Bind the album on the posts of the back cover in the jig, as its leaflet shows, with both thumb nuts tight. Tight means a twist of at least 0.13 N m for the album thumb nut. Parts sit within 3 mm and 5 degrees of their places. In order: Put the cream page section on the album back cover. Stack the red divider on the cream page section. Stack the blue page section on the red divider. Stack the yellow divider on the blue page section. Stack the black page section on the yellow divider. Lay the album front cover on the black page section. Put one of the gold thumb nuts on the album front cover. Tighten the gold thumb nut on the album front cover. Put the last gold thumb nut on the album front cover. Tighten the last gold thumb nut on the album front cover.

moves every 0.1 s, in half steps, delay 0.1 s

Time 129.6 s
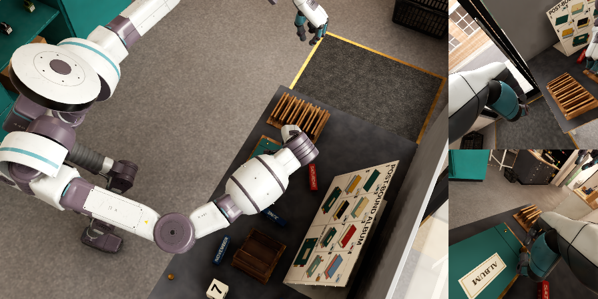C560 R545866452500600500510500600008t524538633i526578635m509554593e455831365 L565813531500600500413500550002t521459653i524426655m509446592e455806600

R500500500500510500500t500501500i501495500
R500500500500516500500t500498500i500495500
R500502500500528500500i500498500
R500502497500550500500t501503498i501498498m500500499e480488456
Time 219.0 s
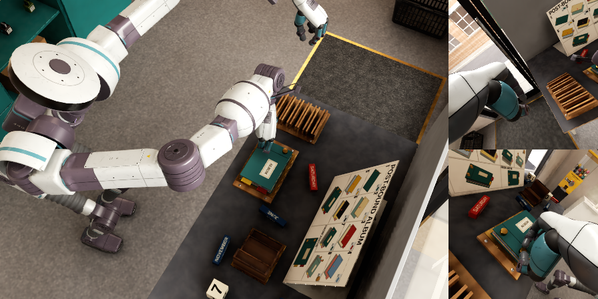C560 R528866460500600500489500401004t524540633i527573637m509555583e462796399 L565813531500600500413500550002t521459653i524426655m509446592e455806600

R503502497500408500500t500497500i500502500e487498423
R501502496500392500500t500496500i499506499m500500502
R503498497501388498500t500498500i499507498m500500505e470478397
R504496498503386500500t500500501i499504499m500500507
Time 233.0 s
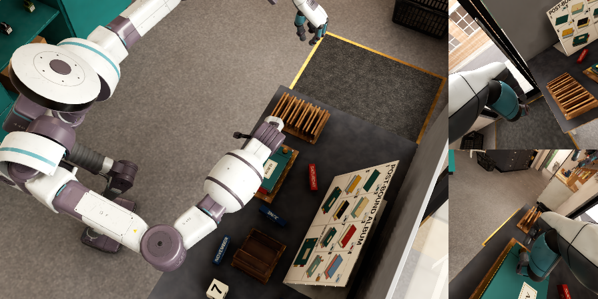C560 R530866460501600500522500598008t524538633i526579635m508554592e452832357 L565813531500600500413500550002t521459653i524426655m509446592e456807600

R497502503500450503500
R497500503499482502500
hold
hold
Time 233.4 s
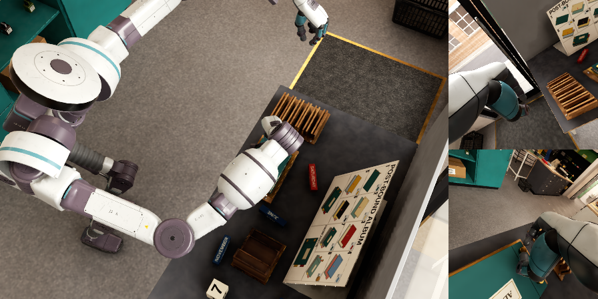C560 R530866461501600500491500600008t524538633i526579635m508554592e454838364 L565813531500600500413500550002t521459653i524426655m509446592e456807600

hold
hold
R501498498
R501498498
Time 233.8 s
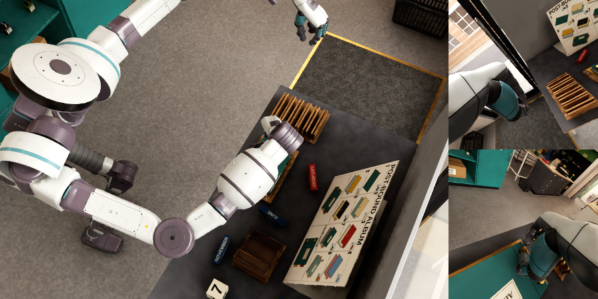C560 R530867461500600500492500600008t524538633i526579635m508554592e455838364 L565813531500600500413500550002t521459653i524426655m509446592e456807600

hold
hold
hold
R499500502500502500500t500503500i500496500
Rt500504500
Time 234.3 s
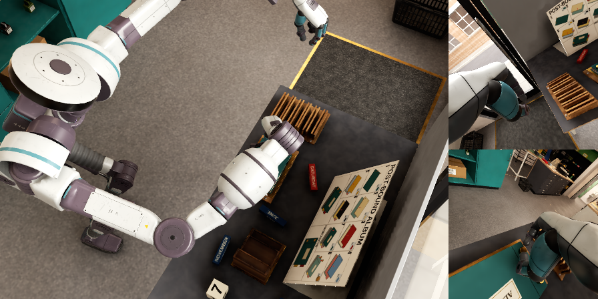C560 R530866461500600500492500600007t524538633i526578635m508554592e455838364 L565813531500600500413500550002t521459653i524426655m509446592e456807600

R500500500500502500500t500501500i500496500
R500500500500504500500t500498500i500496500
Rt500498500i500496500
R500500500500504500500i500496500
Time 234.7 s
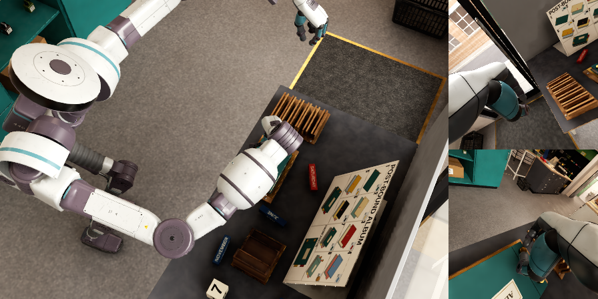C560 R530866461500600500494500600005t524538633i527573635m508554592e454838364 L565813531500600500413500550002t521459653i524426655m509446592e456807600

R500500500500506500500t500501500i500500501
R501500498500508500500t501505499i501498499m500500499
R501500498500510500500m500500498
R501502498500512500500i500496498m500500497
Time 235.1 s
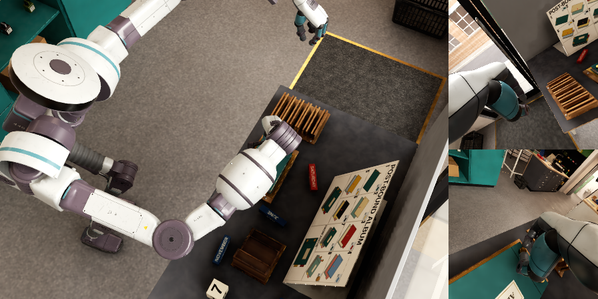C560 R530866461500600500500500600003t524540633i528572635m508554591e454838362 L565813531500600500413500550002t521459653i524426655m509446592e456807600

R500502500500514500500t500504499
R498502499500518500500
R498502499500522500500m500500499
R501502498500530500500
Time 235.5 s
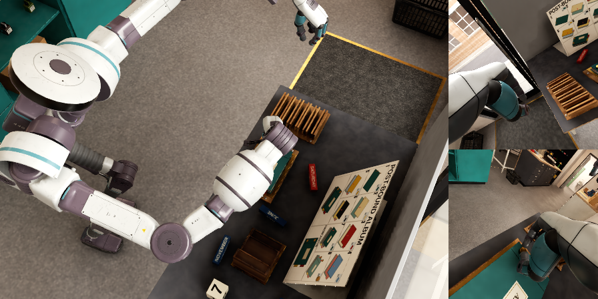C560 R530866461500600500512500599003t523540633i527572635m508554589e452838359 L565813531500600500413500550002t521459653i524426655m509446592e456807600

R500502497500536500500
R500502497500546500500
R500502497500554500500e480482462
R501502496500564497500t503505498i501495498m500500499
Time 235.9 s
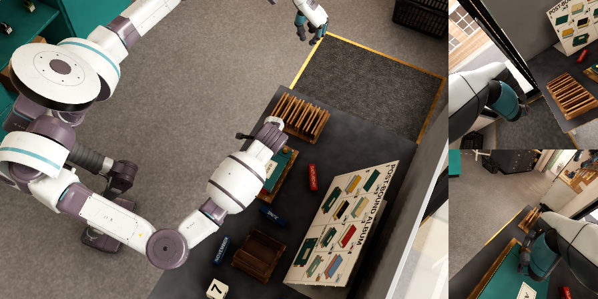C560 R530866460499600500543501591003t522540633i527572635m508555589e449835353 L565813531500600500413500550002t521459653i524426655m509446592e456807600

R498502496500572497500
R498502496500574497500
R497502497498574499500t502507497i501493497m500500498
R497502497498574499500e505476504
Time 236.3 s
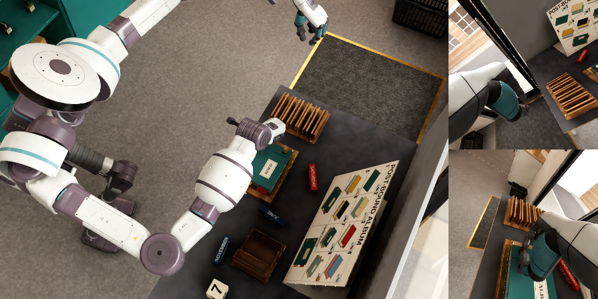C560 R530866459500600500581500558003t523540633i527572635m508555587e447831349 L565813531500600500413500550002t521459653i524426655m509446592e456807600

R497502497498574499500
R497502497498576499500t504509496i501492496m500500499
R497502500498576499500e523482538
R496502502498574499500
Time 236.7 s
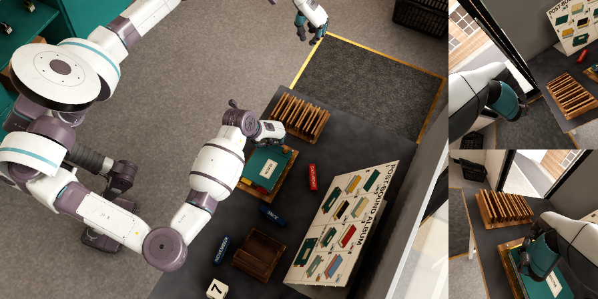C560 R529866459500600501600500509002t521540633i527571635m508555586e450827354 L565813531500600500413500550002t521459653i524426655m509446592e456807600

R495502503497574500500t505510496i502492496m500500498
R495502503497574500500e532486564
R496502505497574500500t505511495i502491495e532480570
R496502507496576499500e531454574
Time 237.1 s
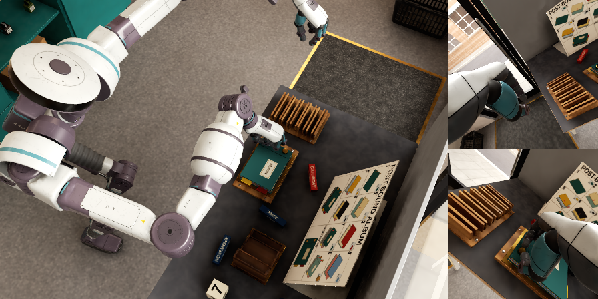C560 R528866458500600502591501458002t521540633i528571635m508555584e456824365 L565812531500600500413500550002t521459653i524426655m509446592e456806600

R498502506496572502500t506512495i501489495m500500499e528430574
R498500506496556502500t507513494e519432558
R500500506497538500500e512450544
R502500507497528500500t508514494i502489494m500500498e508466536
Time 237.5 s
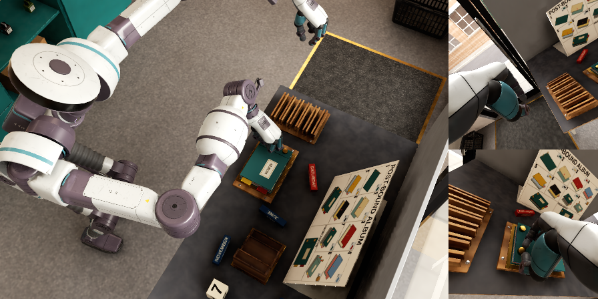C560 R528866458500600501567500426001t519541633i527571635m509555583e459813375 L565812531500600500413500550002t521459653i524426655m509446592e456807600

R502500507497526500500e507472532
R502500507499524502500t509515493i502488494e507472532
R505500507499524502500e505472531
R505502507499526502500t510516492i502487493m500501499e505474534
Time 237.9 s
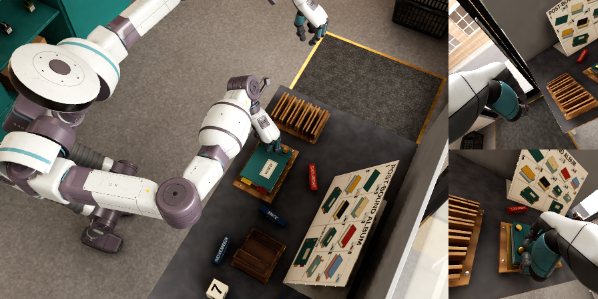C560 R527866458500600500553500415001t518541633i527570635m509555581e460807380 L565812531500600500413500550002t521459653i524426655m509446592e456807600

R502502501500494500500e500508494
Rt511517491i503487492m500501499e497516482
hold
hold
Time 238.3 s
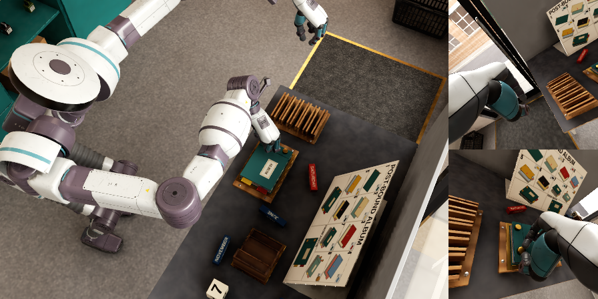C560 R527866458500600500556500417002t521541633i528570635m509556580e460808379 L565812531500600500413500550002t521459653i524426655m509446592e456807600

Rt509518490i502485491m500500499
R505502504500504500500
R506502505500514500500e503478521
R506502508500526500500e504462535
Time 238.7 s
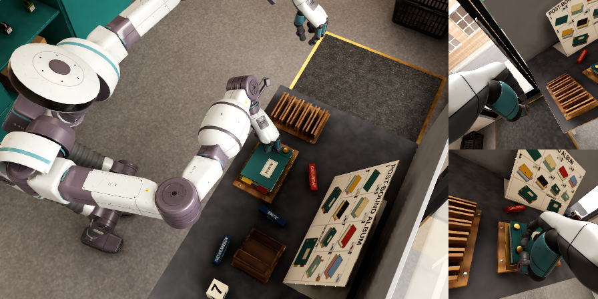C560 R526866457501600500552500414002t523540634i532570636m509556579e460806380 L564812531500600500413500550002t521459653i524426655m509446592e456807600

R508500509500534500500t503518491m500500499e503450545
R508500507499540502500e504456548
R508500507499542502500e507476551
R506500505499542502500t506519491i498483490e511502546
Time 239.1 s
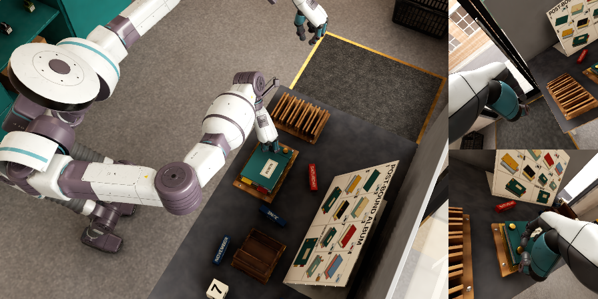C560 R526866458501600500527500404001t519542633i533570636m509556579e461799389 L564813531500600500413500550002t521459653i524426655m509446592e456807600

R508500507500542500500e509508539
R505500504500536500500e510512535
R503500505500522500500
hold
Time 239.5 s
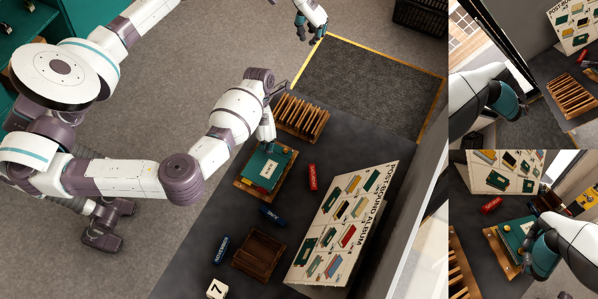C560 R527866458501600500503500400000t516544633i527569635m509556579e462801394 L565812531500600500413500550002t521459653i524426655m509446592e456807600

hold
hold
R502502501
hold
Rt510518491i504483490
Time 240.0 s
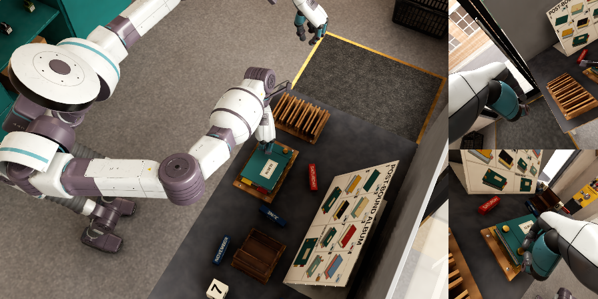C560 R526866458501600500502500400000t516545633i528568635m509556579e462801394 L565812531500600500413500550002t521459653i524426655m509446592e456807600

hold
hold
R506500505500490500500t510516492i503485491m500500501e497478503
R510498506502478501500t508507496i501495496m500499506e492456503
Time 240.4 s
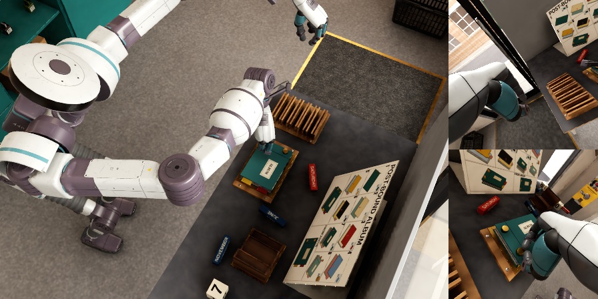C560 R526866458501600500504500400000t516546633i528567635m509556579e462799393 L565812531500600500413500550002t521459653i524426655m509446592e456807600

R510498506502468501500t506497500i499506499m500498510e486438501
R512498505500458500500t508492502i499511500m500500508e482442487
R511498502500432500500t508490502i498511501m500500504e479452460
R510498501500408500500t507493500i499507501m500500503e477480425
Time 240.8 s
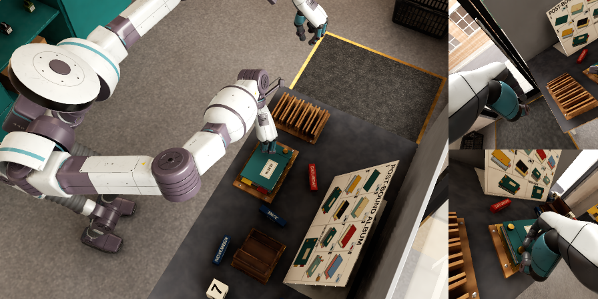C560 R528866459500600500536500407007t523539634i526577635m509555588e459788390 L565813532500600500413500550002t521459653i524426655m509446592e456807600

R504498498500394500500t501498499i500502500m500500505
R504498495503392500500m500500504
R503498497503390500500t499501500i500499500e462508388
R503500500503392500500
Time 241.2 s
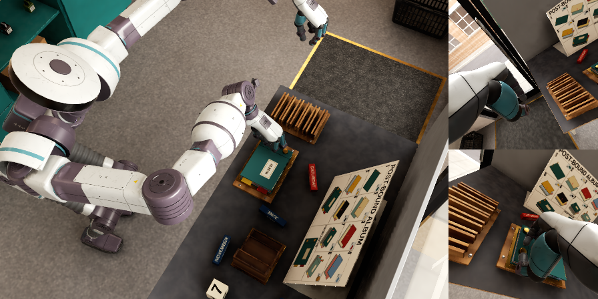C560 R528866459499600499590500457010t524537633i526579635m509554593e453789370 L565812531500600500413500550002t521459653i524426655m509446592e456807600

R504500501503396500500t500501500e460524400
R506502500504402498500
R506498500504410498500e471534430
R503498500504420501500
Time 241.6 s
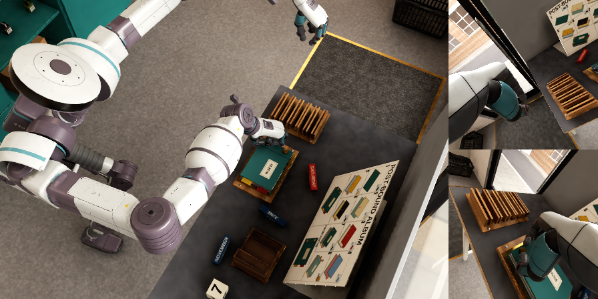C560 R529866459500600499597500525009t524538633i526579635m509554593e446794354 L565813531500600500413500550002t521459653i524426655m509446592e456807600

R503498500504426501500e487536463
R503500503504428501500
R504500501503428500500
R502502504503428500500
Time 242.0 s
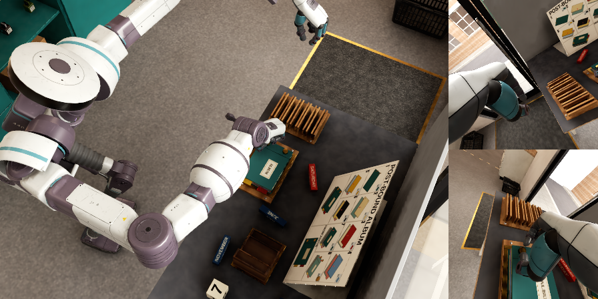C560 R529866459500600499572501570009t524538633i526579635m509554593e445803349 L565813531500600500413500550002t521459653i524426655m509446592e456806600

R502500501503446500500
R502500501504474501500e507542501
hold
hold
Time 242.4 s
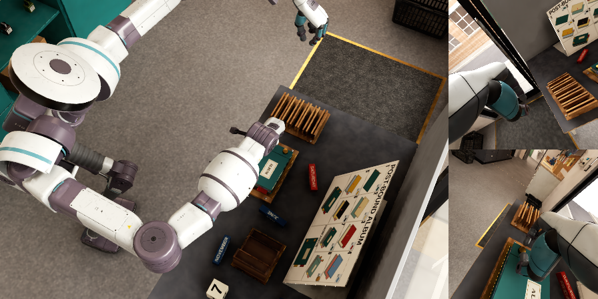C560 R530866460500600501553499585009t524538633i526579635m509554593e447812348 L565813531500600500413500550002t521459653i524426655m509446592e456807600

R500496500500500500500
hold
hold
R498500499
hold
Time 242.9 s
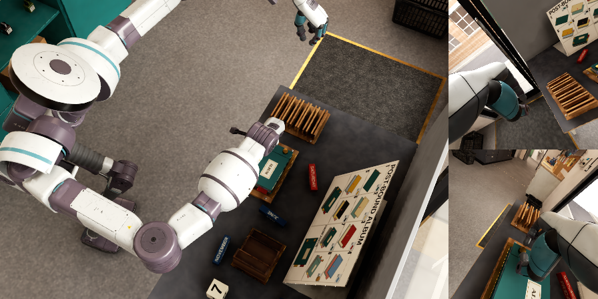C560 R530866459500600501553499585009t524538633i526579635m509554593e446811348 L565813531500600500413500550002t521459653i524426655m509446592e456807600

hold
hold
R499500502t500501500i500498500
R499500504t500504500i501495500
R500500503500502500500i501495500
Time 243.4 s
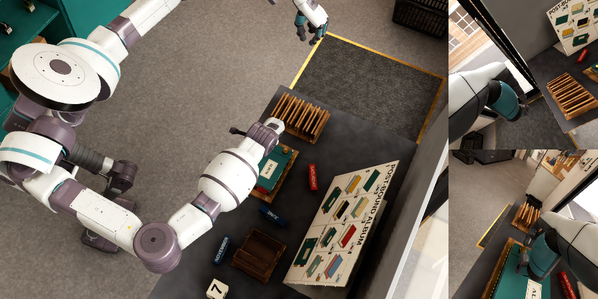C560 R529866460500600501553499585006t524539633i526577636m509554593e446811348 L565813531500600500413500550002t521459653i524426655m509446592e456807600

Rt500504500i501495500
Rt500503500i501495500
R500500500500502500500t500498500i500498500
Rt501505497i501494497m500500498
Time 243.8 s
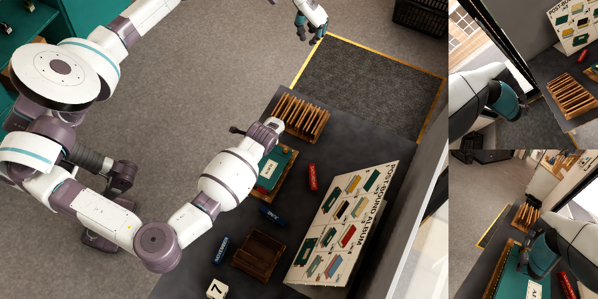C560 R529866460500600501554499584002t524541634i527573636m509554593e446811348 L565813531500600500413500550002t521459653i524426655m509446592e456807600

Rt501512493i502488492m500499496
Rt502517491i503483490
R498500499500502500500m500500496
Rt502519491i503482490m500500496
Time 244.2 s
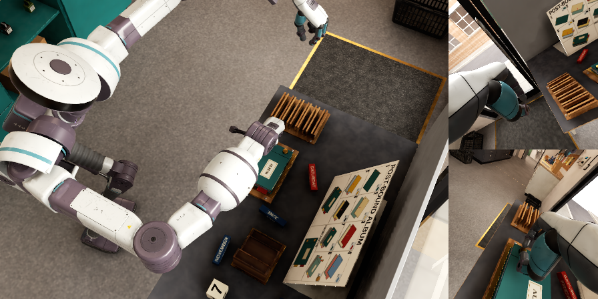C560 R529866460500600501555499584002t524541634i527573636m509554588e446811348 L565813531500600500413500550002t521459653i524426655m509446592e456807600

Rm500500496
R499502502500502500500i501482489m500500496
hold
Rm500500496
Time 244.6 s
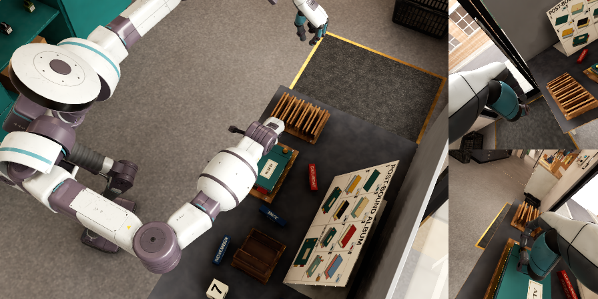C560 R529866460500600501556499583001t521541634i530572636m509554583e446811348 L565812531500600500413500550002t521459653i524426655m509446592e456807600

R504502495500502500500
R507502495500506500500t507518490m500501497
R501502498500500500500
hold
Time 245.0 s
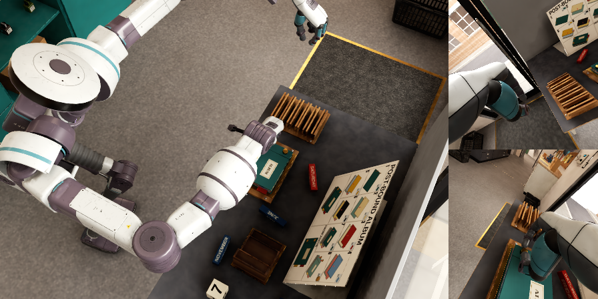C560 R529866460500600500556500583002t521541634i528572637m509555580e446810348 L565812531500600500413500550002t521459653i524426655m509446592e456807600

hold
hold
Rt507519490m500501499
R501502498500500500500t505513494i501487493
R501502498500498500500t501504498i500496498m500499500
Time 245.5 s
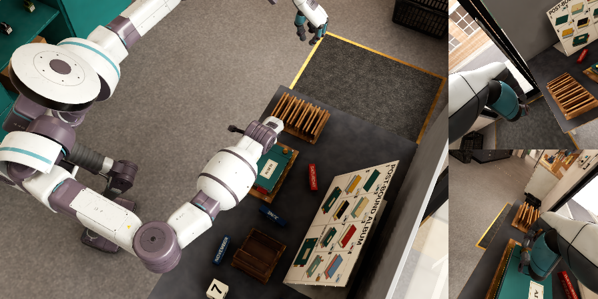C560 R529866460500600500555500584002t521541634i528572637m509556579e446811348 L565813531500600500413500550002t521459653i524426655m509446592e456807600

R501502498500496500500t500499500i501500500m500499501
R501502498500494500500i501501500
R501502498500494500500t500498500i500502500
hold
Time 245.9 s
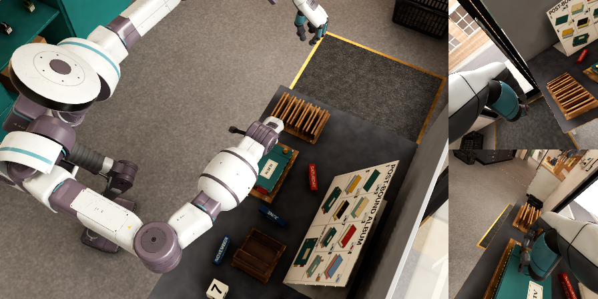C560 R529866460500600500551500586003t521540634i528573637m509555580e447812349 L565813531500600500413500550002t521459653i524426655m509446592e456807600

Rt500496500i499504500
R499500502500502500500t501494500i499508500m500499504
R500494500500506500500t502492501i498509499m500500507
R500476500500508500500t502496500m500500508
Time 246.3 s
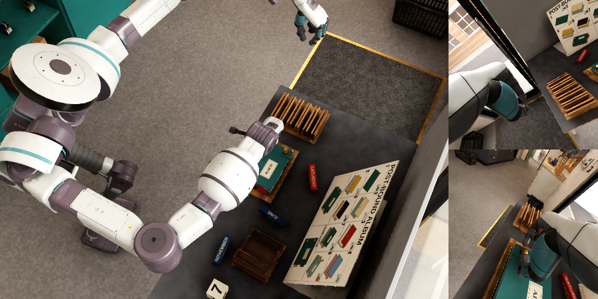C560 R529866460500600500553500585013t522534634i527581636m509554584e447812349 L565813531500600500413500550002t521459653i524426655m509446592e456807600

R500454500500508500500m500500508e494470498
R497430497500506500500t501501499m500500506e491454498
R491416489500508500500e487446494
R480416475500518500500
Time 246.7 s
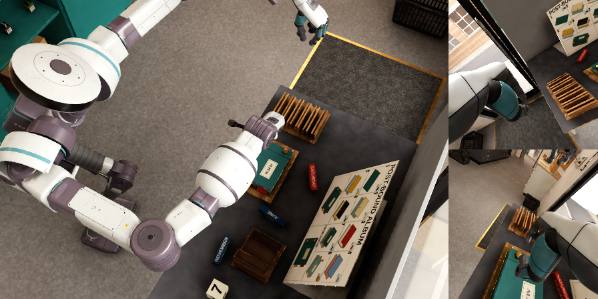C560 R528853459500600500557500582016t524533633i526584636m509554592e445803348 L565813531500600500413500550002t521459653i524426655m509446592e456807600

R468428457500528500500m500500501
R461442448500534500500
R458450445500536500500
R458456445500538500500e446446459
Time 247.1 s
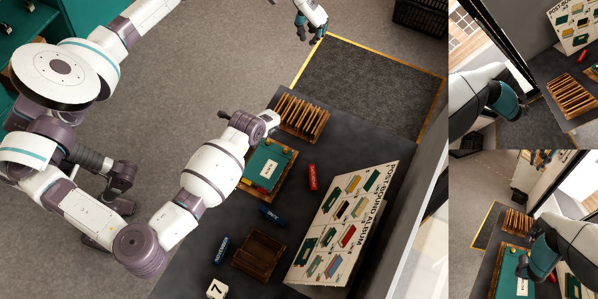C560 R521840450500600501574499567015t524533633i526584636m509554593e435793339 L565813531500600500413500550002t521459653i524426655m509446592e456807600

R458458445500538500500e443444462
R458458448499536502500
R458460451499534502500
R467466459499528502500
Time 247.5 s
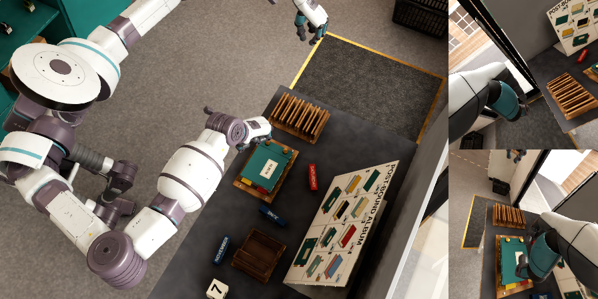C560 R512832439501600501589499545015t524533633i526584636m509554593e424783331 L565813531500600500413500550002t521459653i524426655m509446592e456807600

R478476470499520502500
R490490487499510502500
R498496496
R500500500
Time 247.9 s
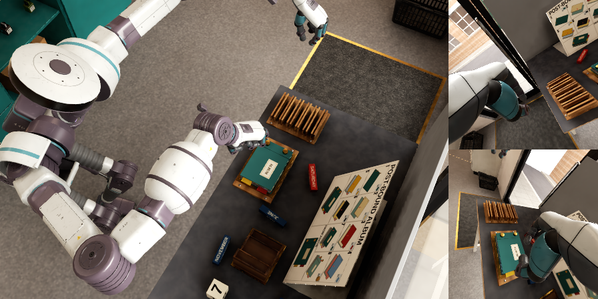C560 R509829434500600501593499536015t524533633i526584636m509554593e420781329 L565813531500600500413500550002t521459653i524426655m509446592e456807600

hold
hold
hold
hold
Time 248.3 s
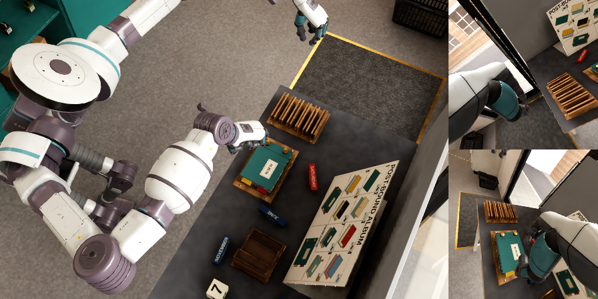C560 R509828434500600500593500537015t524533633i526584636m509554593e420781329 L565813531500600500413500550002t521459653i524426655m509446592e456807600

hold
hold
hold
hold
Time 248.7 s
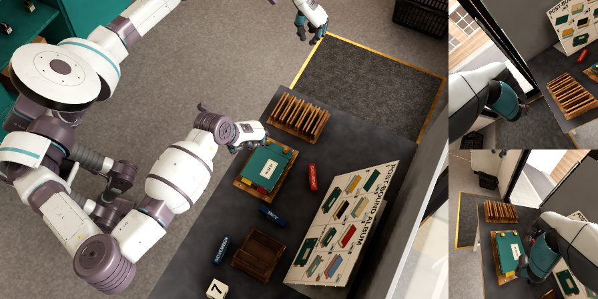C560 R509828435500600500593500537015t524533633i526584636m509554593e420781329 L565813531500600500413500550002t521459653i524426655m509446592e456807600

done
